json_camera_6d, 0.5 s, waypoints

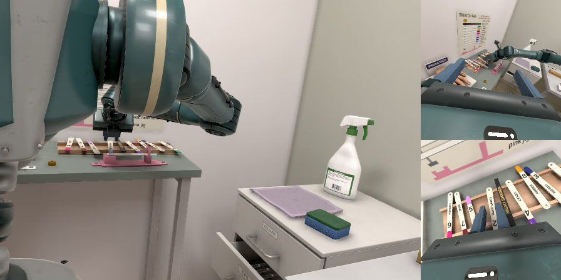R -309 -11 1077, -30 46 83, 95 6 31, 21. L -521 -184 718, 59 8 81, 78 20 -59, 110. Camera 318, 13 -97 -22
{"right": {"position": [-0.309, -0.011, 1.077], "rotation": [-0.096, -0.885, 0.456, 0.948, 0.058, 0.313], "gripper": 0.021}, "left": {"position": [-0.521, -0.184, 0.718], "rotation": [0.208, -0.977, -0.050, 0.782, 0.197, -0.591], "gripper": 0.110}}

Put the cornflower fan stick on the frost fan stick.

{"right": {"position": [-0.326, -0.005, 1.124], "rotation": [-0.097, -0.885, 0.456, 0.947, 0.058, 0.315], "gripper": 0.021}, "left": {"position": [-0.521, -0.184, 0.718], "rotation": [0.208, -0.977, -0.050, 0.782, 0.196, -0.591], "gripper": 0.110}}
